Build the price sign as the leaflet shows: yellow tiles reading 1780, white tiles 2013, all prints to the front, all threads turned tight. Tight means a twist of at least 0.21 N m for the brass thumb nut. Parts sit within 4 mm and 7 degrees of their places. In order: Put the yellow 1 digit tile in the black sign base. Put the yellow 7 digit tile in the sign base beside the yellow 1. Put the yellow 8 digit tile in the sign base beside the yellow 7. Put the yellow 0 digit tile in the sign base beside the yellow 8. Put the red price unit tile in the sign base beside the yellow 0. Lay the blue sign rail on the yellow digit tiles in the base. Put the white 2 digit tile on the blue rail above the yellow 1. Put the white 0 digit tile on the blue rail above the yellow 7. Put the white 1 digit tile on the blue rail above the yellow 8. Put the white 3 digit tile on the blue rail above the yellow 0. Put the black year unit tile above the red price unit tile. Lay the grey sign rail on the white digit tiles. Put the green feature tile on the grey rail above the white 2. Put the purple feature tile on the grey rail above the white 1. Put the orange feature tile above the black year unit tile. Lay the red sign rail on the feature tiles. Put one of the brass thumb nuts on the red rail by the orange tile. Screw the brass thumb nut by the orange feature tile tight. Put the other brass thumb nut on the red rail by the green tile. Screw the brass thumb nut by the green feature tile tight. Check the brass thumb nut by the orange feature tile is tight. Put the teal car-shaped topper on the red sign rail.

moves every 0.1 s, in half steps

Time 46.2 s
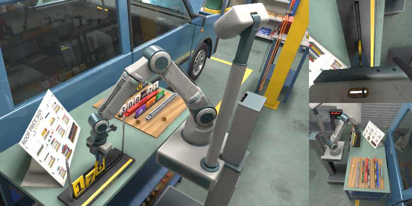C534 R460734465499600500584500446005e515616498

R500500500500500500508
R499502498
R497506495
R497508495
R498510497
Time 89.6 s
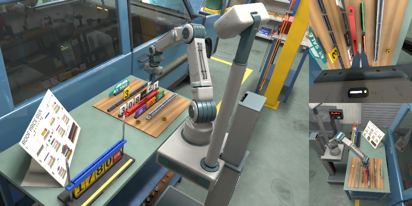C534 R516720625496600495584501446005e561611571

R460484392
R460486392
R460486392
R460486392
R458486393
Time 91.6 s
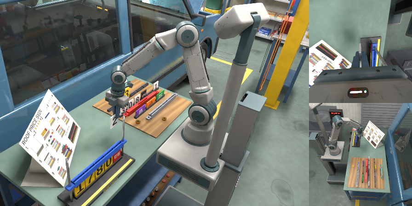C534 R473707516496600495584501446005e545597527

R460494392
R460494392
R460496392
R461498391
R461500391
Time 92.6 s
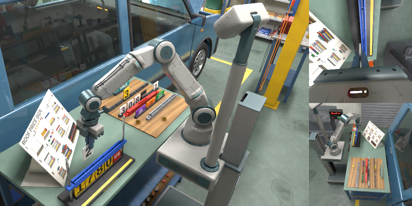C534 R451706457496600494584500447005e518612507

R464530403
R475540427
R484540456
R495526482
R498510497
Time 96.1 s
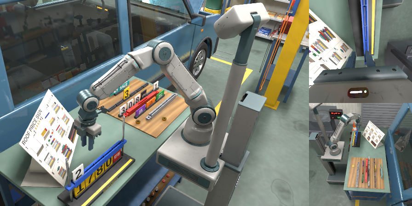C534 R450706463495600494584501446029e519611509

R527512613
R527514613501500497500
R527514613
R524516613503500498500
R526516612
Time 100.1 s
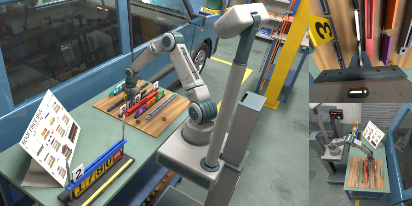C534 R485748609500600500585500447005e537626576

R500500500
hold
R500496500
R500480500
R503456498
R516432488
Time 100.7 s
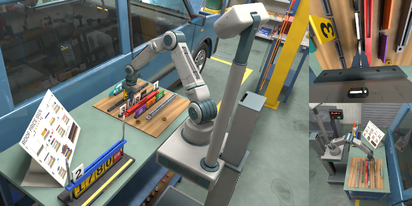C534 R486742608500600500585500447005e538624575

R528418473
R527416450
R520424429
R504438410
R492452401
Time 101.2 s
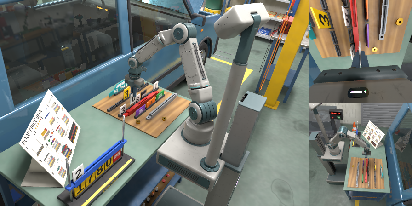C534 R490724594499600501585501447005e548608560

R480464396
R475472395
R472476394500500500500
R470478393
R470480393
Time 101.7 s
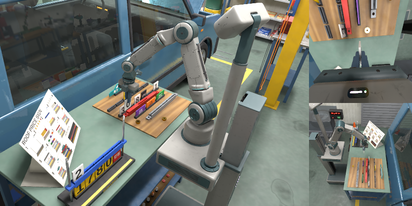C534 R483716564499600501585501447005e547601545

R470482393
R468482394
R468482394
R468482394
R468484394
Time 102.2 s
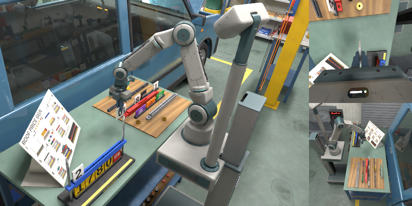C534 R475712536499600501585501447005e544599535

R468484394
R467486392
R470486393
R470488393
R471490392
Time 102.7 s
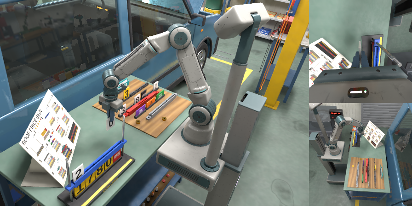C534 R466708508499600500585501447005e538600527

R472492389500502500500
R473492391
R473494391
R476496392498500501500
R475498390
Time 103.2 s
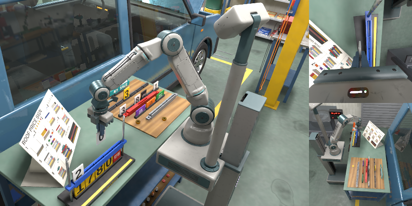C534 R459706480499600500584501446005e528605517

R473502391
R474508393
R476520401
R480530412
R487536441
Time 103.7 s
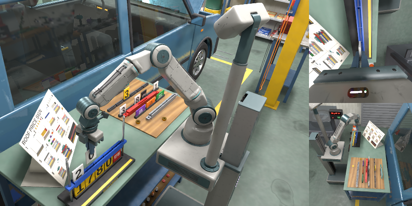C534 R453711454500600500584500446005e516614505

R492536470
R498522492
R499508498
hold
hold
R500500500500500500508
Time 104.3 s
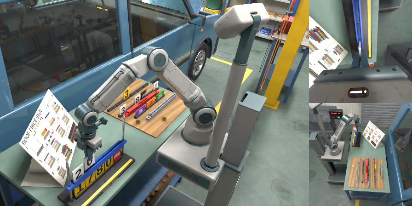C534 R452715452499600500584501446005e513617502

R498504497
R497508495
R498510497
R500510500e491508505
R501512502
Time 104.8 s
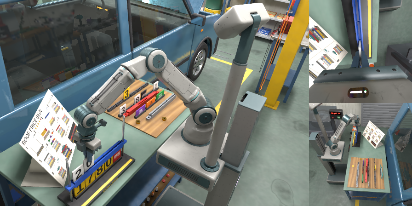C534 R451717451499600500584501446006e511618502

R500512500
R500512500
R500510500
R501510502
R500508500
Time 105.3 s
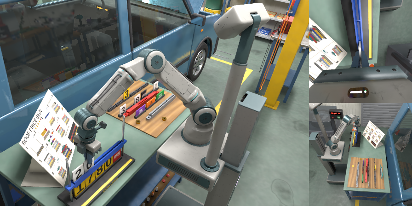C534 R451720451499600500584501446006e510620502

hold
hold
hold
hold
hold
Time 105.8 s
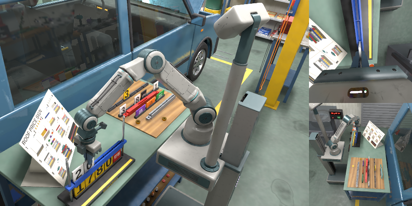C534 R451720451499600500584501446006e510620502

R500502500500500500523
hold
hold
hold
R501498502
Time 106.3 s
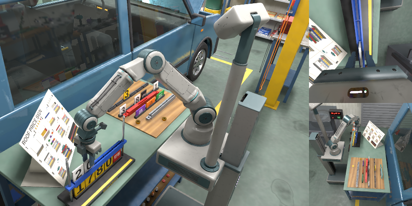C534 R451721451499600500584501446029e510620502

R501480502
R501456502
R505436518
R514428541
R522442572
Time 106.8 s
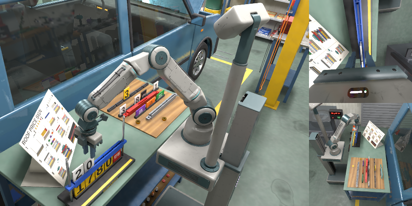C534 R453709455499600500584501446029e515614505

R530464598
R532486610
R535494611
R535500611
R535502611
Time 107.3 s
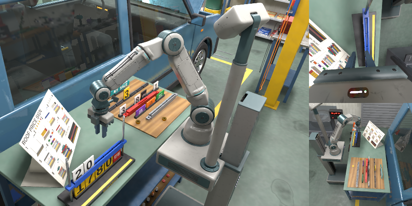C534 R461705482499600500584501446029e530603518

R533504612
R535506611
R535508611
R535510611
R535510611
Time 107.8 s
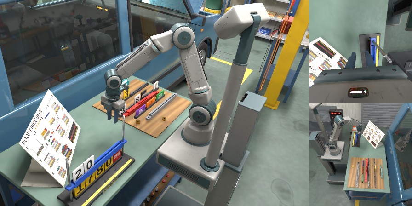C534 R471707511499600500584501446029e542598526

R535512611
R537512610
R537514610
R537514610
R537514610
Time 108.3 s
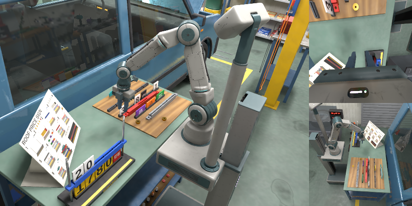C534 R479710537499600500584501446029e549597533

R537514610
R537516610
R535516611
R537516610
R536514608
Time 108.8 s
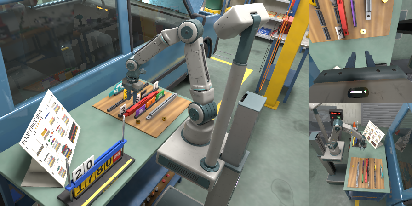C534 R490714568499600500584501446029e552598543

R536514608
R537514610
R539516609
R539516609
R536516608
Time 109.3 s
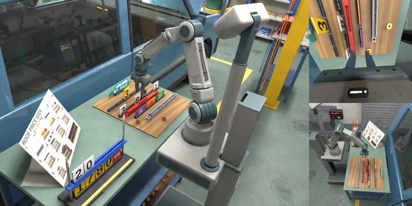C534 R500718597499600500584501446029e554603556

R537516610
R537516610
R537514610500498500500
R536516608
R537516610
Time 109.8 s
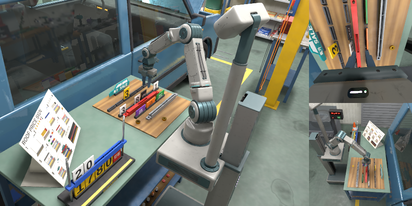C534 R510722625499600500585500447029e557612572

R537516610
R536518608
R536520608
R536524608
R535526607
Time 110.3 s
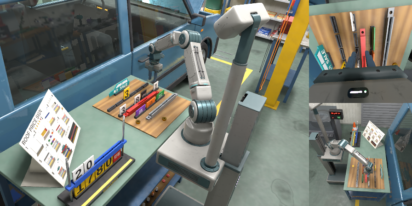C534 R520727654499600500585500447029e560627587

R533536599
R530544589
R522548563
R513544536
R503528514
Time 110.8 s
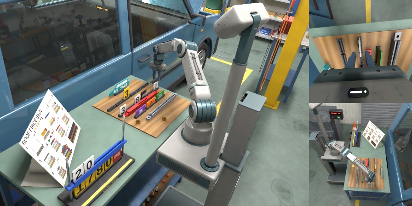C534 R527737673500600500585500447029e561646599

R500510504
hold
hold
hold
R499526498
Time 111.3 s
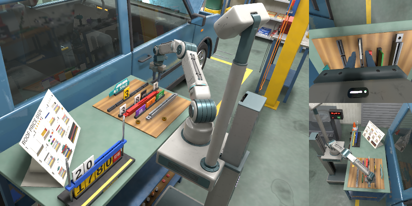C534 R527739674499600500585501447029e561647599

R499548498502500499500
R500548500
R498526501
R500512500
hold
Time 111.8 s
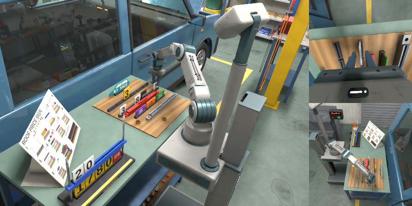C534 R527747674500600501585501447029e560651601

hold
R500500500500500500472
hold
hold
hold
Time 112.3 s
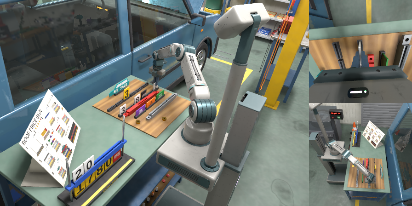C534 R527748674500600501585501447005e560651601

hold
hold
R500474500
R500446496
R490424474
R479422447
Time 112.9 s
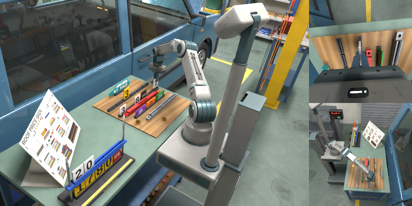C534 R525737670500600501585501447005e560645598

R473430423
R473444407
R472460397
R471468395
R470476393
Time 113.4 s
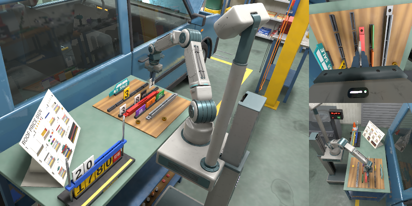C534 R518724645500600501585501447005e560623583

R468478394
R468480394
R465482393
R465484393
R465484393
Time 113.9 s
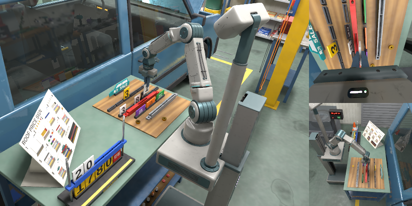C534 R509720618500600501585501447005e557610568

R466484395
R468484394
R465484393
R465484393
R465484393
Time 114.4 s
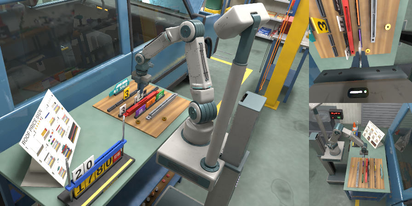C534 R499716590500600501585501447005e555602553

R466484395
R465484393
R465484393
R465484393
R466486395
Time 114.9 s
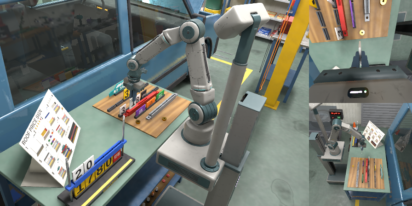C534 R490712562500600501585501447005e553597540

R466486395
R465486393
R465484393
R465486393
R466486395498502501500
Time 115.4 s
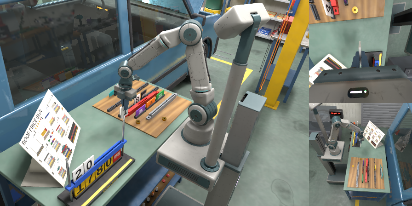C534 R481708535500600501584501446005e550596531

R465488393
R467488392
R467490392
R467492392
R470496393
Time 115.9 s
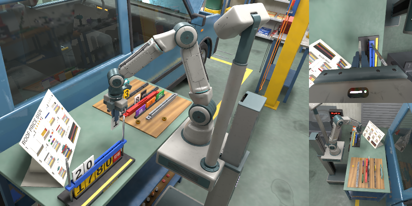C534 R473706510499600500584501446005e543597525

R471498392
R471500392
R471504392
R471510392
R472520394
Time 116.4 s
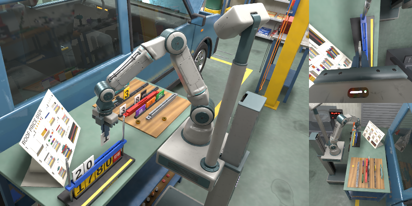C534 R464707479500600500584500446005e531603517

R475530402e439538465
R483538429
R491540459
R496526484
hold
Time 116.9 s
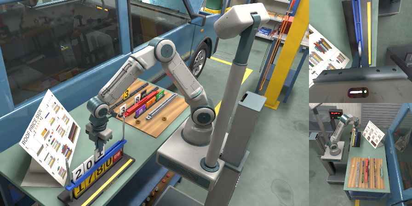C534 R461715465499600500584501446005e520610511

hold
hold
hold
R500500500500500500508
R499502498
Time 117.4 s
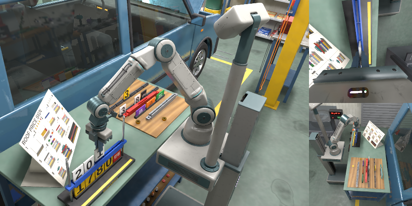C534 R461715465499600500584501446005e520610511

R497506495
R497510495
R498512497
R500512500
R501510502
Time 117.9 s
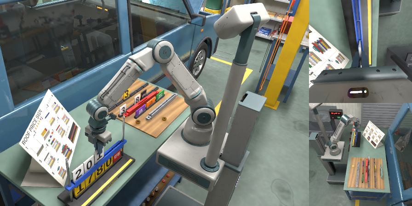C534 R460718464499600500584500446006e518611510

R500510500
R500512500
R500512500502500499500
R501510502
R500506500
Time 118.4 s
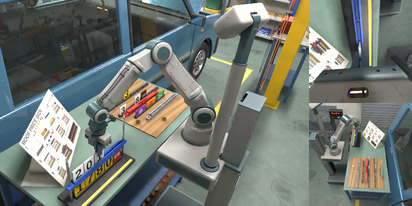C534 R460721464500600500584501446006e517613510

hold
R500502500500500500508
hold
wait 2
R500502500500500500522
hold
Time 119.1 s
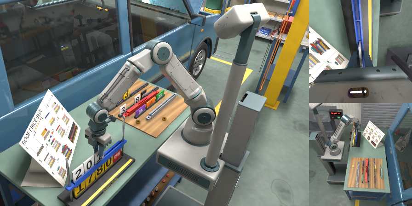C534 R460721464499600500584501446028e517613510

hold
hold
R500494500
R500476500
R500454504
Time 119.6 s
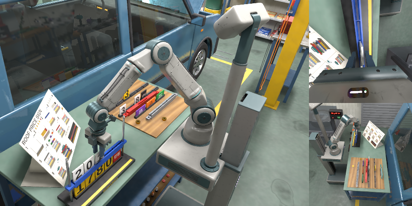C534 R460719464500600500584501446028e517612510

R501436522
R503432546
R507454577502500499500
R508480599505500497500
R509500610504500495500
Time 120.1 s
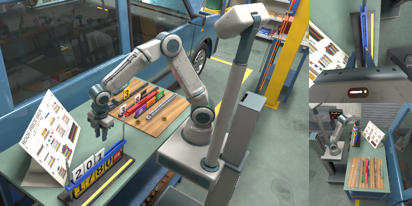C534 R461707479500600502584501446028e527605517

R507508611504500495500
R508514612507500496500
R509516610507500496500
R511520609507500496500
R510520611507500496500
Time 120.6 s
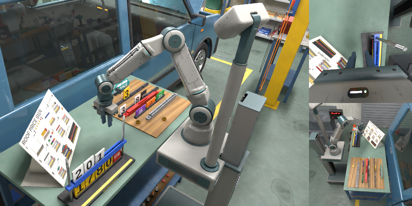C534 R464710507504600507584501446028e531603526

R512520610507500496500
R512520610507500496500
R513522608507500496500
R513524608507500496500
R513524608505500497500
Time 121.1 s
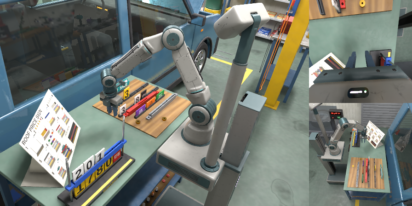C534 R467716536507599512584501446028e532604534

R514524609505498497500
R514524609507498496500
R513526608507500496500
R512528606505500497500
R513530608505500497500
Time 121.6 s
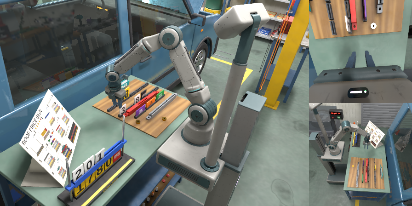C534 R471723564510598517585500447028e531609544

R514534607505500497500
R513538601505500497500
R511548588
R507552574
R504550548503500501500
